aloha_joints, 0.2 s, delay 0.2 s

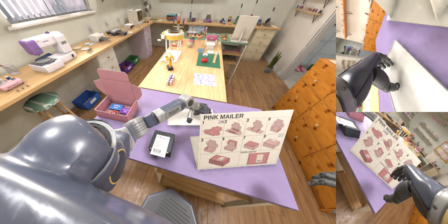R joints 102 74 -76 107 111 -74 -47, 377 -341 1011, 12 13 -98, 65 73 18, 60, tips 15 9 125, 21 84 126, 4 84 125, -13 85 121, -28 87 109. L joints 27 49 -60 61 57 -47 -60, 662 119 819, 42 14 -90, -39 92 -4, 60, tips 13 -9 124, 20 -82 125, 4 -86 125, -13 -88 122, -27 -90 109. Torso joints 570. Base. Head 32 48. Camera 98 40 1430, 57 36 -74, 53 -85 0
[0.471, 0.861, -1.041, 1.061, 0.992, -0.820, -1.048, 0.63, 0.013, -0.009, 0.124, 0.020, -0.082, 0.125, 0.004, -0.086, 0.125, -0.013, -0.088, 0.122, -0.027, -0.090, 0.109, 1.774, 1.285, -1.329, 1.867, 1.943, -1.289, -0.812, 0.63, 0.015, 0.009, 0.125, 0.021, 0.084, 0.126, 0.004, 0.084, 0.125, -0.013, 0.085, 0.121, -0.028, 0.087, 0.109, 0.570, 0.000, 0.000, 0.000, 0.561, 0.839]

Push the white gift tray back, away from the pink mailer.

[0.502, 0.848, -1.040, 1.130, 0.930, -0.850, -0.947, 0.68, 0.015, -0.007, 0.124, 0.021, -0.087, 0.125, 0.004, -0.088, 0.125, -0.013, -0.088, 0.122, -0.027, -0.091, 0.109, 1.776, 1.285, -1.328, 1.869, 1.944, -1.290, -0.811, 0.63, 0.015, 0.009, 0.125, 0.021, 0.084, 0.126, 0.004, 0.084, 0.125, -0.013, 0.085, 0.121, -0.028, 0.086, 0.109, 0.570, 0.000, 0.000, 0.000, 0.559, 0.839]
